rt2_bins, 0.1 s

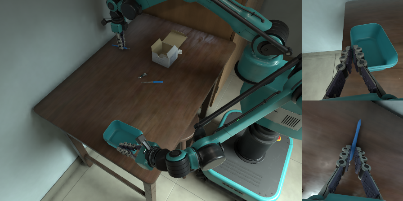R 70 -890 19, 0 0 -100, -98 -19 0, 10. L 600 -487 64, 2 -87 -50, -99 -7 9, 5. Camera 840 -187 837, -50 -34 -80, -53 85 -3

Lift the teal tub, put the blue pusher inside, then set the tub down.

0 128 128 132 128 128 128 238 127 127 131 128 128 128 255
